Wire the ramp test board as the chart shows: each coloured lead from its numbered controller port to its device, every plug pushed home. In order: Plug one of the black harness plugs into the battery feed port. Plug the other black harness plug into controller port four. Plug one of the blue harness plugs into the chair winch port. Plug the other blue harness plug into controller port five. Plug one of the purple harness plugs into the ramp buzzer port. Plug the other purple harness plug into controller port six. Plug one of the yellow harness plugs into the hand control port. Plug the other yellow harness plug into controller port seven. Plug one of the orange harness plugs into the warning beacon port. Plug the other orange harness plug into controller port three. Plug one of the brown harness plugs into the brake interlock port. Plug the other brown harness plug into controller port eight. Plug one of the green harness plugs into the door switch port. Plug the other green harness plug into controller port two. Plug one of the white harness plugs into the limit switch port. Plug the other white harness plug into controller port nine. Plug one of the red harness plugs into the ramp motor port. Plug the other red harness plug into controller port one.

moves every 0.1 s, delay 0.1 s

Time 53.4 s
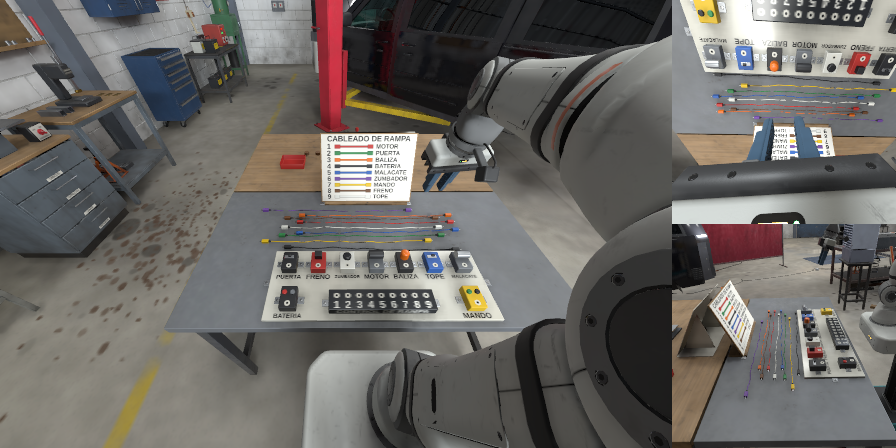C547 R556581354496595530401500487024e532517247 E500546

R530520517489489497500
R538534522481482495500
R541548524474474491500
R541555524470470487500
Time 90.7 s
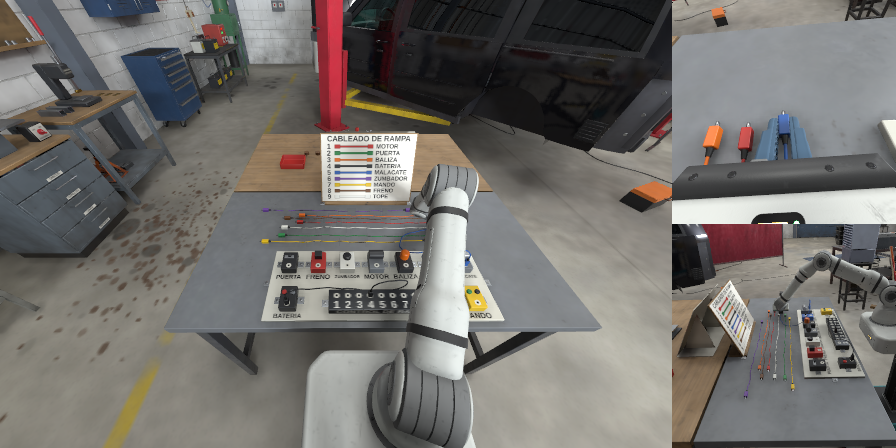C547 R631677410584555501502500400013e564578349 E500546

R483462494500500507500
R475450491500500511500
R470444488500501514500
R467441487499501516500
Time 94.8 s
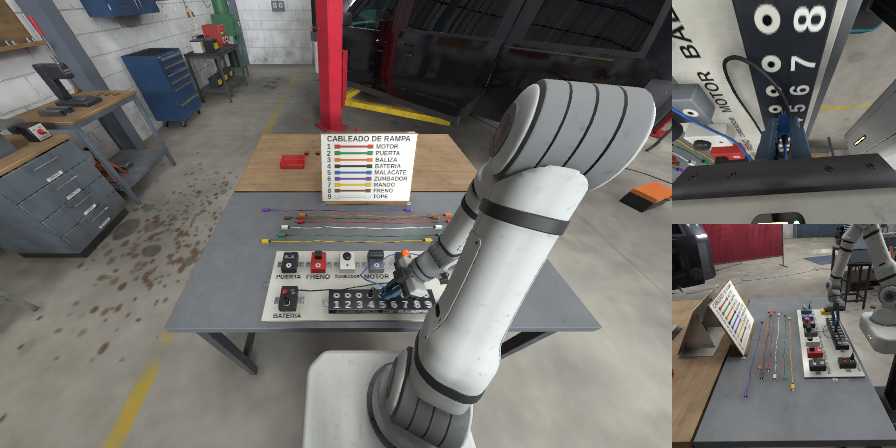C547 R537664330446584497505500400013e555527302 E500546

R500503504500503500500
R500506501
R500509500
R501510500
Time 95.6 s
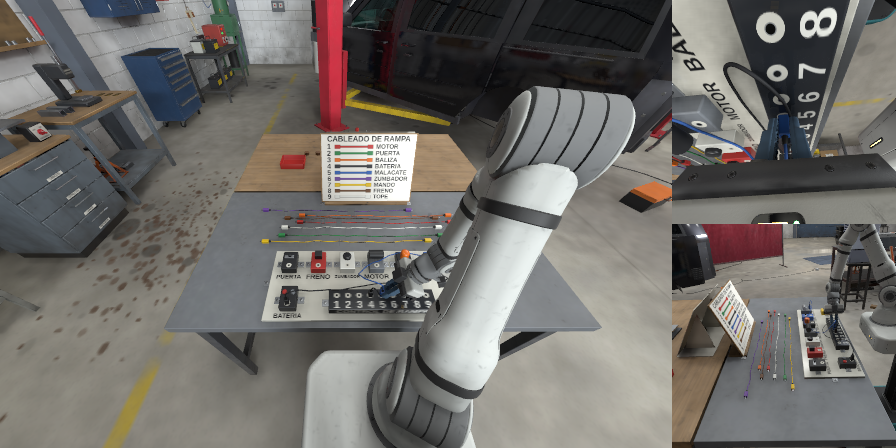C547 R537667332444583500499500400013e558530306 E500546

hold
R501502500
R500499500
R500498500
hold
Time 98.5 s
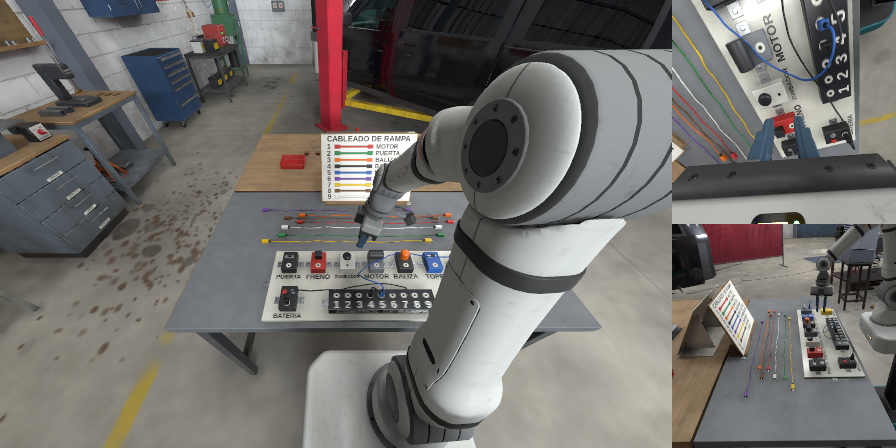C547 R515633358481598504472499404024e535518281 E500546

R457500538492534484500
R459501537490542485500
R459501537488546486500
R459500536487548488500
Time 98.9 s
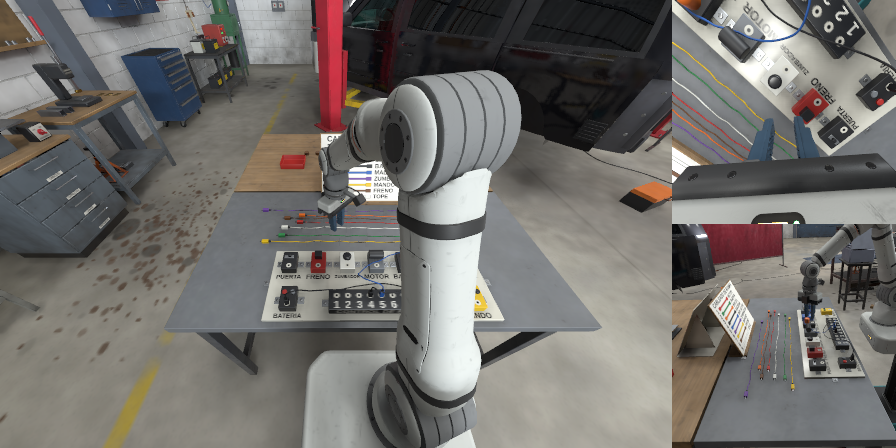C547 R498633374504600494429499430024e524524299 E500546

R460500535485548492500
R460500535484549495500
R460500536483549498500
R459500536482549501500
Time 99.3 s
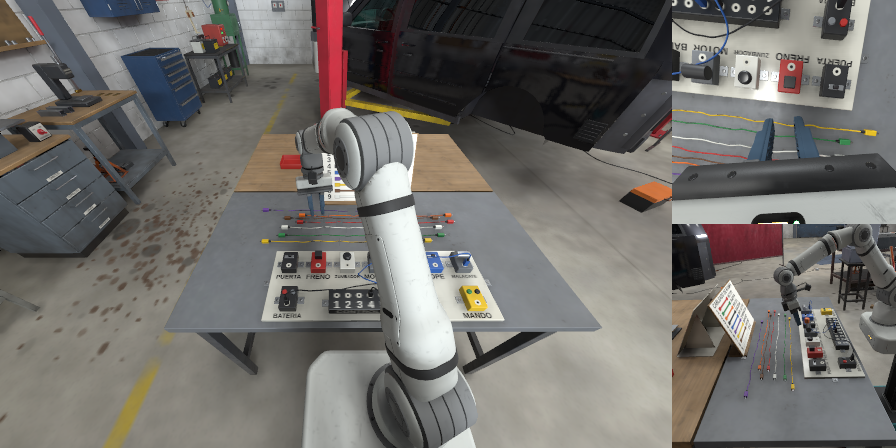C547 R481632388503595469400500490024e512541322 E500546

R459501536482548504500
R460501537483548507500
R460500537485549510500
R460499537487549513500
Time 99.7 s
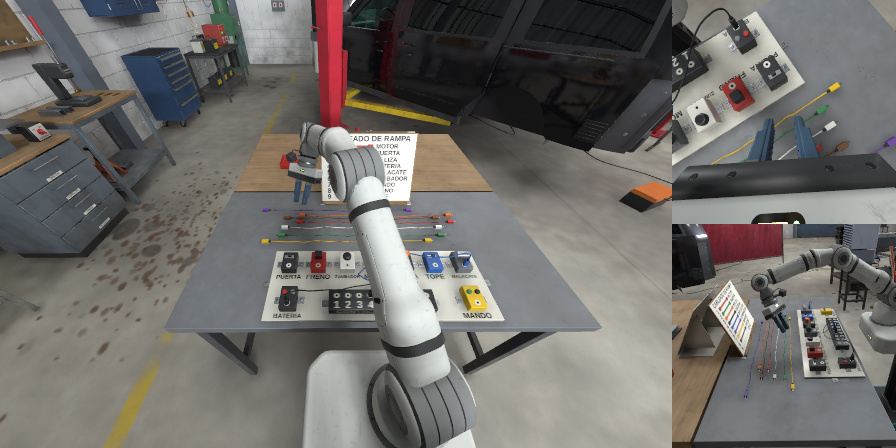C547 R465633403472584454416501554024e510563341 E500546

R460498537489549516500
R460499538492549517500
R461499539495549518500
R462502538497546517500
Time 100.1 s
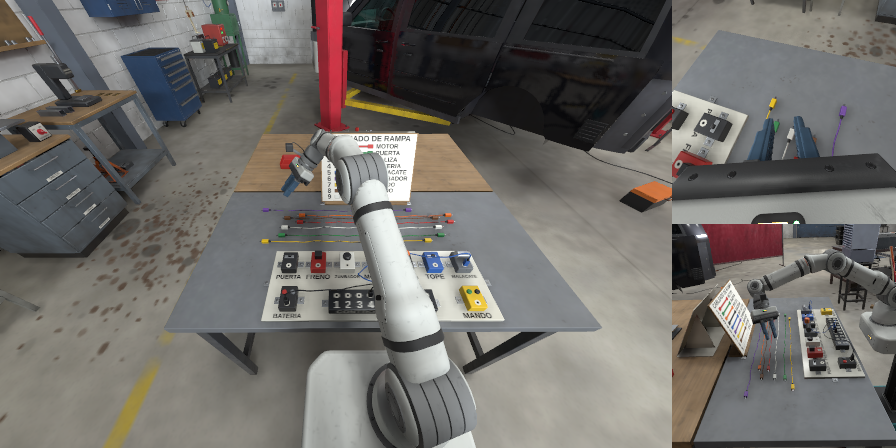C547 R448633418431569476468500595024e513569346 E500546

R465513535499538514500
R468527531501528510500
R470542528501516506500
R471552525
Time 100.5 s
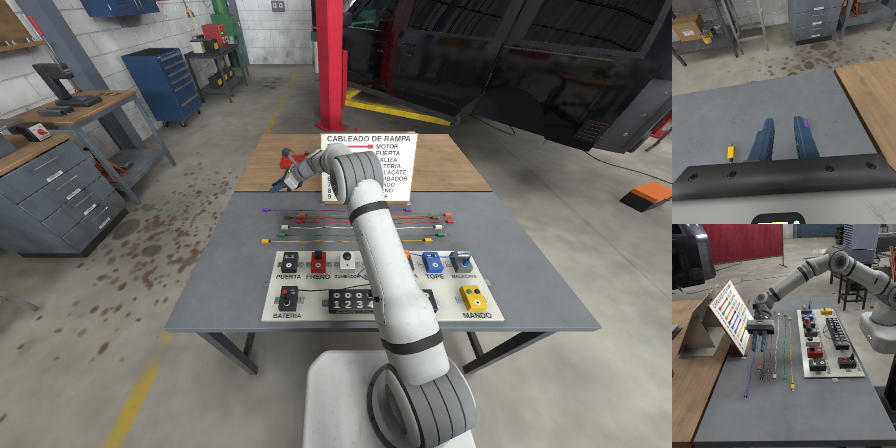C547 R434640432417555511514501599024e510567344 E500546

R472557524
R474553521
R481540515
R488526511
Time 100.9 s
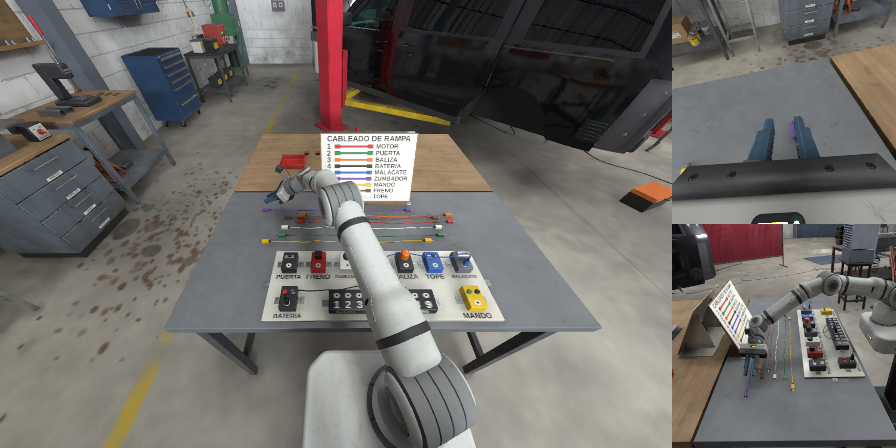C547 R422661440417554512516501599024e503591352 E500546

R495512507
R498505503501501500500
hold
R501499500
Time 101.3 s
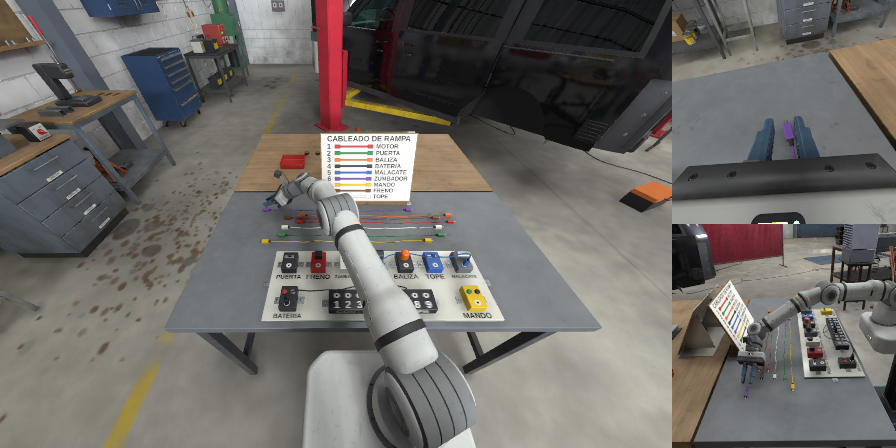C547 R420666442417554514516500599024e501601353 E500546

R501500500
R500502500
R498506501
R496512502
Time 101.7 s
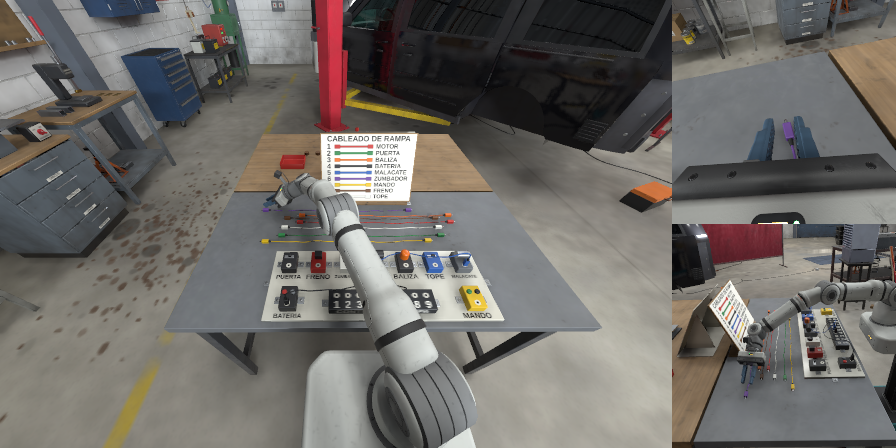C547 R420667442417554514517500599024e500602353 E500546

R496517502
R495519502
R495519502
R496515502
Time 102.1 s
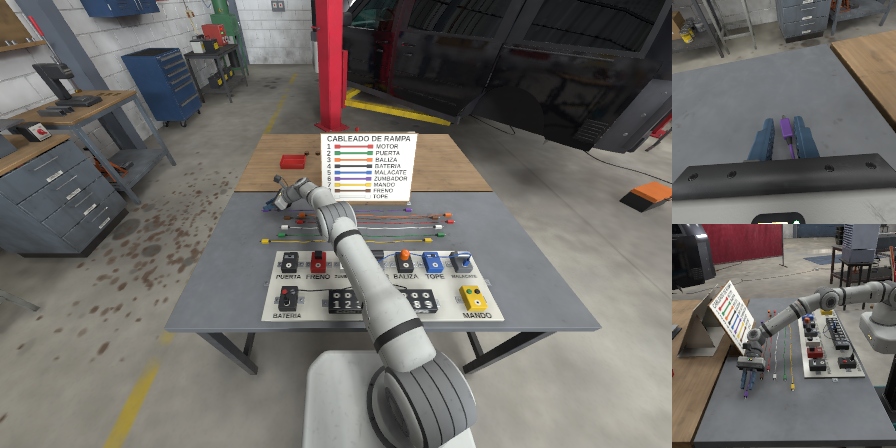C547 R418674443417554514517500599024e500609354 E500546

R498510501
hold
R500501500
hold
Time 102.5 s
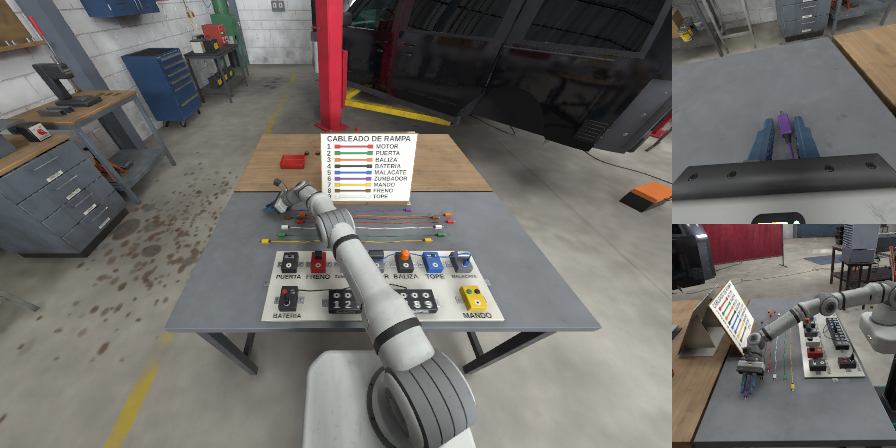C547 R417677444417554514517500599024e499615354 E500546

R500500500500501500476
hold
hold
hold
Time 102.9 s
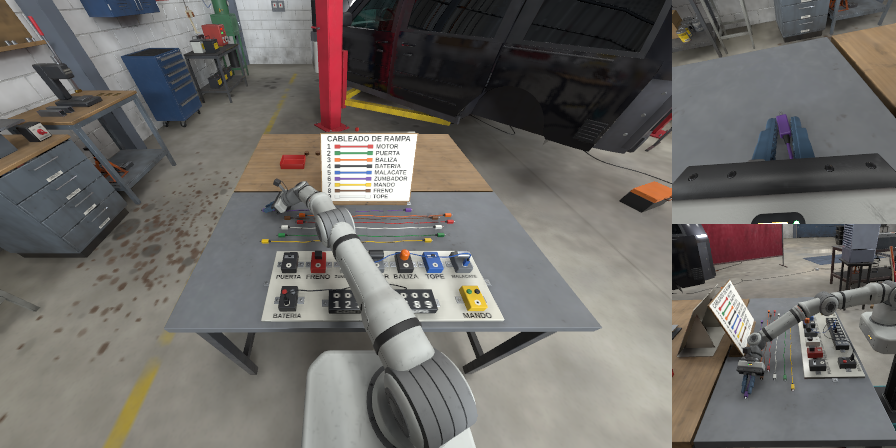C547 R417677444417554515518500598014e499614354 E500546

hold
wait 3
R501495500
R504488499
R510474496500499497500
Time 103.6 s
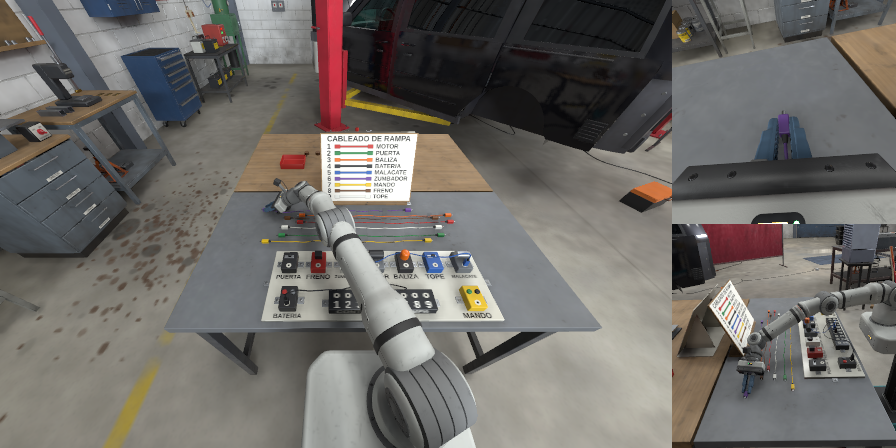C547 R418676444417554515518500598013e499614354 E500546

R517462493499498494500
R524451489498497489500
R530446485498497485500
R533441482498496483500
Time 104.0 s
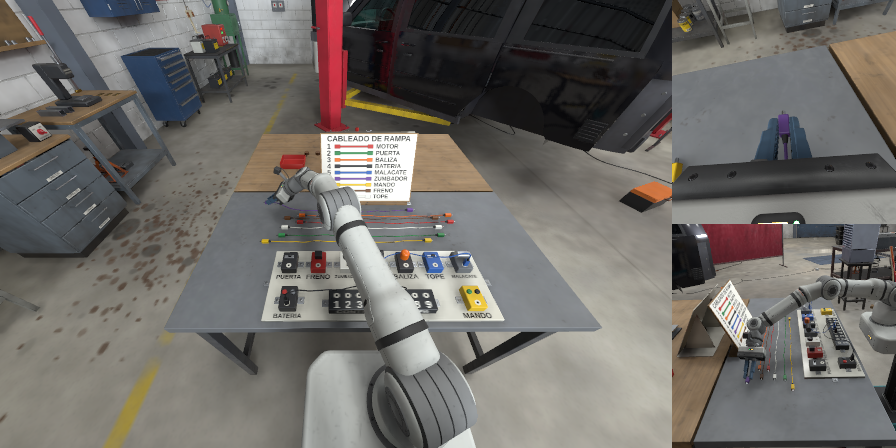C547 R425661440423562512515500599013e501596352 E500546

R535441481498496482500
R537448478497496481500
R538457473497495480500
R542471464498495478500
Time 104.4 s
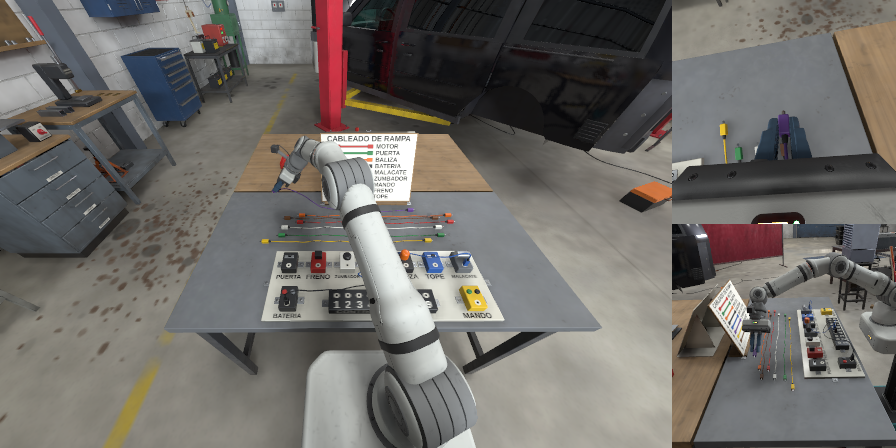C547 R439639432440580506510500600013e506571345 E500546

R545484457498495475500
R547494451499494474500
R548498449499494473500
R549500447499494473500
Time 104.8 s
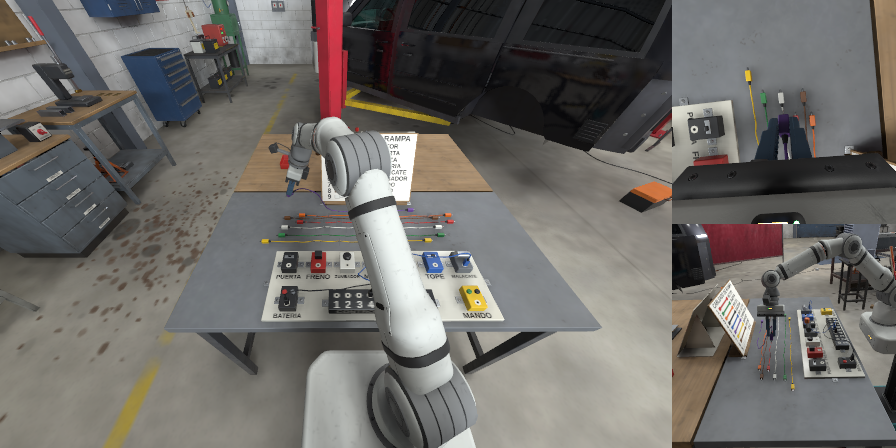C547 R457633414469595501502499600013e509552333 E500546

R549500447500494472500
R549501447500494472500
R549501448501494473500
R549501448502495473500
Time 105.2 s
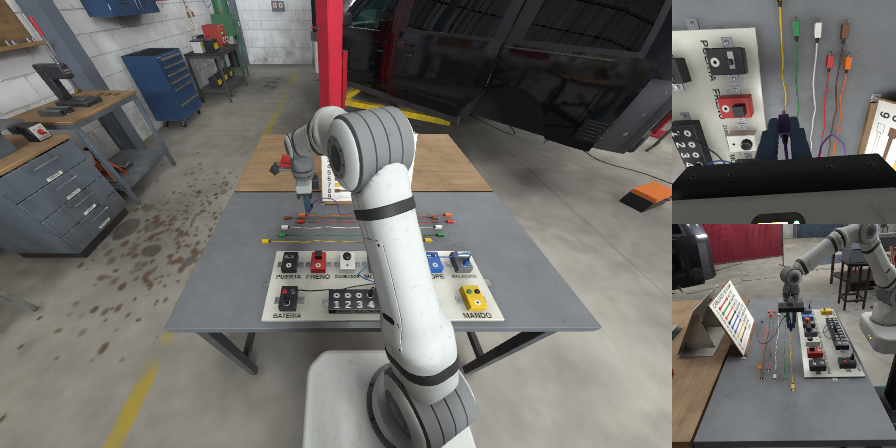C547 R477633393505600501494500600013e510538318 E500546

R549500448502495473500
R547502449502495474500
R545507453503495476500
R537518462503496481500
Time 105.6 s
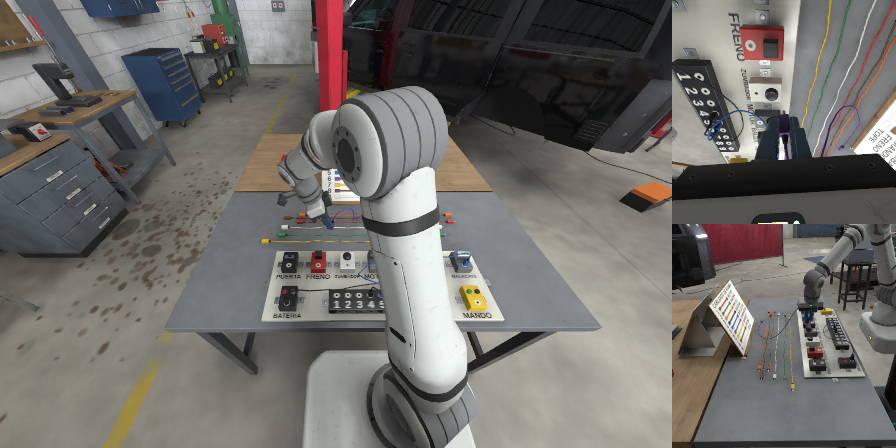C547 R497634372540592505487500599013e512529304 E500546

R527530471502497487500
R517542482
R510547488
R506538493
